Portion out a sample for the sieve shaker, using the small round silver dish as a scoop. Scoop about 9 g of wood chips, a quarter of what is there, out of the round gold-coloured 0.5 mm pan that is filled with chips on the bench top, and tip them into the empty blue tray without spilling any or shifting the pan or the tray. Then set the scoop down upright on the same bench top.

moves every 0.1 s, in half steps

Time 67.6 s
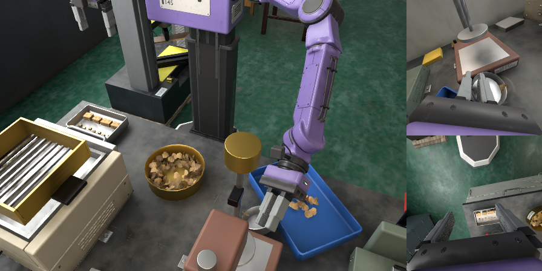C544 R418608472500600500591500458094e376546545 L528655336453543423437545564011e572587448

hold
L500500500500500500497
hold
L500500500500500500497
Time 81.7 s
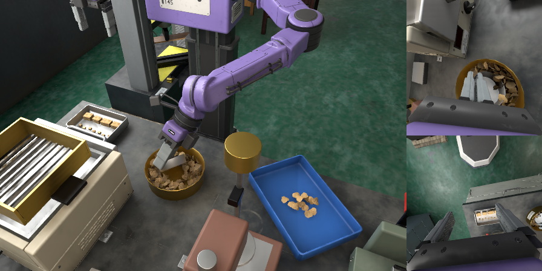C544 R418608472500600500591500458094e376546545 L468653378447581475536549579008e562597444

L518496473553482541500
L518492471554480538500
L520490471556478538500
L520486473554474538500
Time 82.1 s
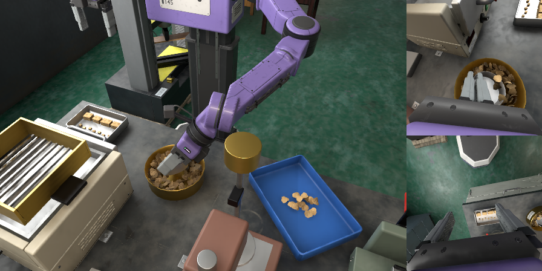C544 R418608472500600500591500458094e376546545 L470652374433573491519529594008e560602444

L521484477552470539500
L519480481550468539500
L516480487546470538500
L511482492537474531500
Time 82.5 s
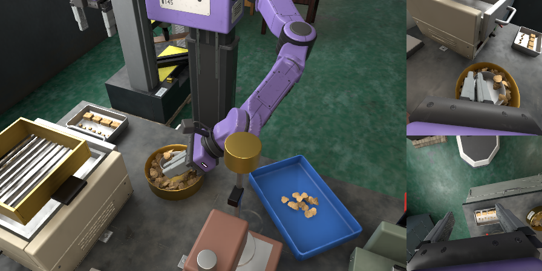C544 R418608472500600500591500458094e376546545 L473649371420560498500504600008e558606445

L508486497526480522500
L504492499514488514500
hold
L502498500
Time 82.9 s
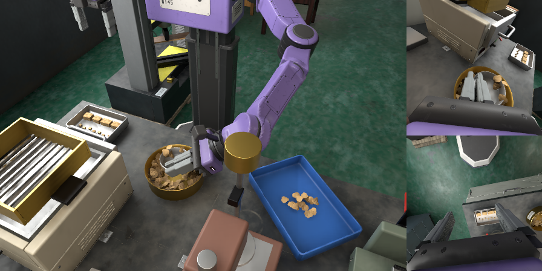C544 R418608472500600500591500458094e376546545 L474648370414551497491492599008e560608446

hold
hold
hold
hold
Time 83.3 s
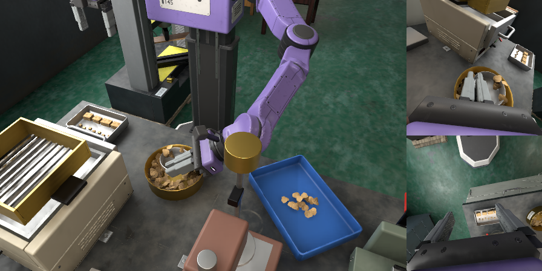C544 R418608472500600500591500458094e376546545 L474647370414551497491492599008e560608446

L508500501500498498500
L520498499500494498500
L544496494500488498500
L565494490500484500500
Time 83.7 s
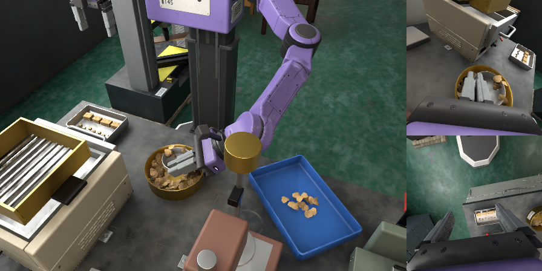C544 R417608472500600500591500458094e376546545 L477647370415552495489492599008e563607447

L589490487498478498500
L609490484498476498500
L625490482497474496500
L636490478495476493500
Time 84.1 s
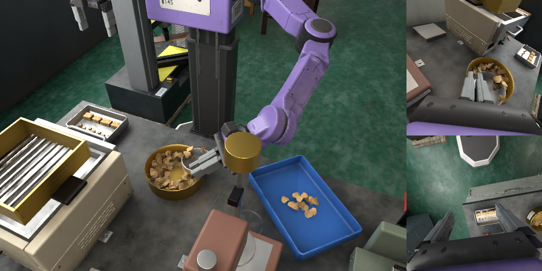C544 R418608472500600500591500458094e376546545 L489646368416552485478493597008e575606451

L646494476494478489500
L654494473492480485500
L660496472492480485500
L661496470491480483500
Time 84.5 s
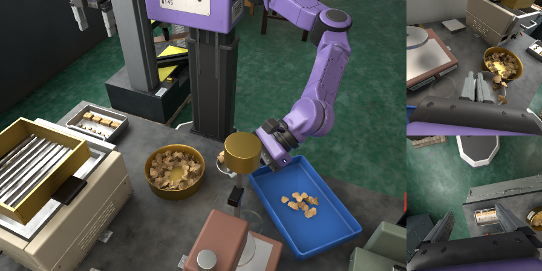C544 R418608472500600500591500458094e376546545 L515645363423557472465499594008e585602457

L663496470491480483500
L662496472491480481500
L654494473491482477500
L638492475488484471500
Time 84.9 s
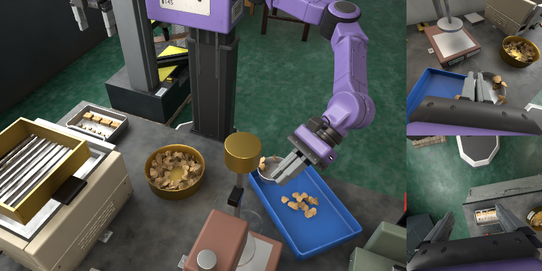C544 R418608472500600500591500458094e376546545 L540644359432562461456507589008e591599462

L610490480484490460500
L581486486480496446500
L547484491474502431500
L520482497470506420500
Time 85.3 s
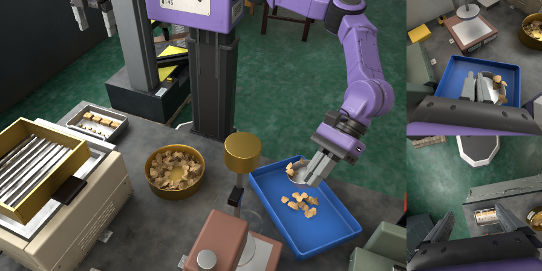C544 R418608472500600500591500458094e376546545 L554643356447571453455523586008e595595465

L502484498465510414500e512488514
L492486501463510413500e507496509
L488492502460512411500
L484494502459512411500
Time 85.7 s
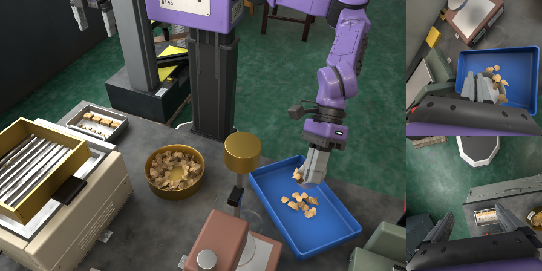C544 R418608472500600500591500458094e376546545 L555641356478578442477554581008e596594467

L481500505459514413500
L477504506461514415500
L471504508463514414500
L469504511465512416500
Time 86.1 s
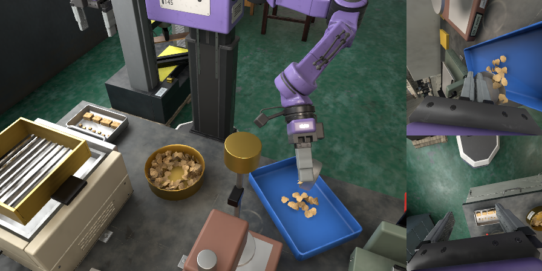C544 R418608472500600500591500458094e376546545 L553641356508567426513573567008e595595465

L470500513471510415500
L470500513477506416500
L475496510488498419500
L479492507496488420500e433518445
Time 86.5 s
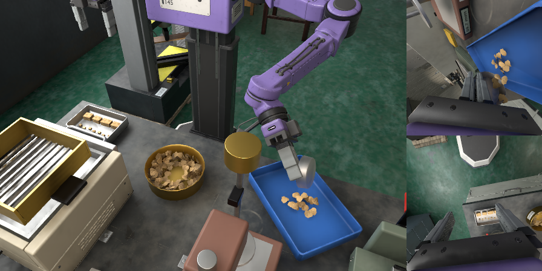C544 R418608472500600500591500458094e376546545 L548642358532544416552566554008e590597460

L484486504504478420500
L488484504509470424500
L492484503510466430500
L496484503507466438500
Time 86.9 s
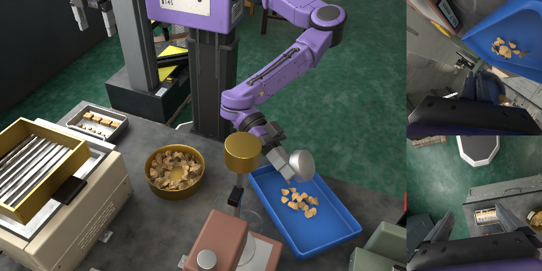C544 R418608472500600500591500458094e376546545 L546640359556528422567540563008e577598451

L498486502505472453500
L500490502503478465500
hold
hold
